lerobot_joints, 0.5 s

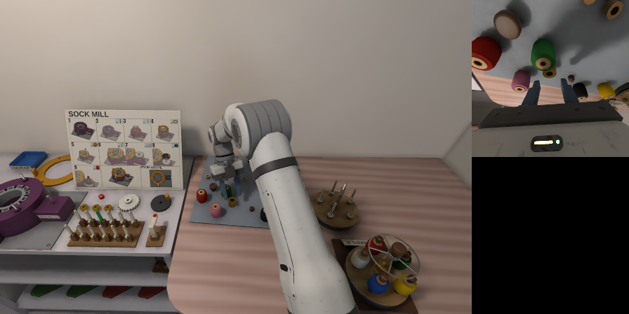R joints -21 50 81 -1 77 -2, 556 180 66, -44 -19 -88, 39 -92 0, 42. Torso joints 481. Base. Camera 8 152 721, 76 2 -65, 3 -100 0
{"j1.pos": -20.6, "j2.pos": 50.2, "j3.pos": 81.1, "j4.pos": -1.4, "j5.pos": 77.3, "j6.pos": -1.9, "grip.pos": 38, "t1.pos": 481.0, "forward.pos": 0.0, "left.pos": 0.0, "turn_left.pos": 0.0}

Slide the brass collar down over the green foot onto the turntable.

{"j1.pos": -20.7, "j2.pos": 53.6, "j3.pos": 81.1, "j4.pos": -1.4, "j5.pos": 73.9, "j6.pos": -1.7, "grip.pos": 38, "t1.pos": 481.1, "forward.pos": 0.0, "left.pos": 0.0, "turn_left.pos": 0.0}
